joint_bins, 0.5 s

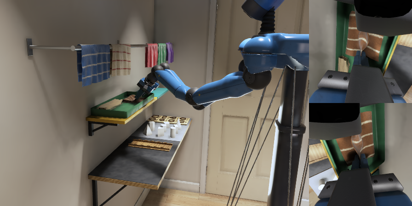R joints 12 44 91 15 -98 -97, 736 -296 1123, 62 13 -77, 78 -1 63, 7. L joints -36 61 54 -12 -77 -61, 737 -197 1123, 62 -18 -77, -78 2 -63, 3. Torso joints 667. Base. Camera 213 1439 1468, 24 -95 -22, -97 -25 2

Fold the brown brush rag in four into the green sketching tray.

127 131 125 125 110 132 1 130 130 127 139 111 128 0 128 128 128 128
